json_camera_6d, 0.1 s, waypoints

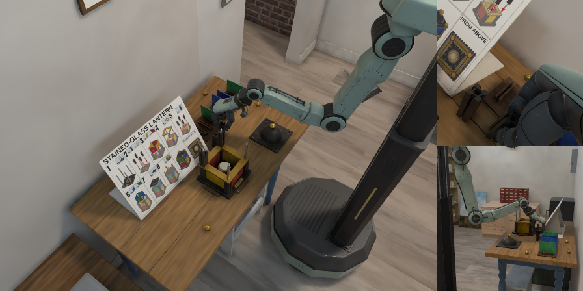R 15 -87 1606, -4 68 73, -94 -27 21, 8, tips 19 36 149, 21 73 150, 8 52 79, -14 50 71. Base. Camera 1285, 1 -61 -79
{"arm": {"position": [0.015, -0.087, 1.606], "rotation": [-0.342, 0.677, -0.651, -0.939, -0.274, 0.209], "gripper": 0.008, "thumb": [0.019, 0.036, 0.149], "index": [0.021, 0.073, 0.150], "middle": [0.008, 0.052, 0.079], "ring": [-0.014, 0.050, 0.071]}, "base": [0.000, 0.000, 0.000]}

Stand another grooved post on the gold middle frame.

{"arm": {"position": [0.015, -0.088, 1.605], "rotation": [-0.333, 0.673, -0.660, -0.942, -0.267, 0.203], "gripper": 0.000, "thumb": [0.020, 0.051, 0.144], "index": [0.023, 0.058, 0.145], "middle": [0.008, 0.052, 0.077], "ring": [-0.014, 0.051, 0.069]}, "base": [0.000, 0.000, 0.000]}
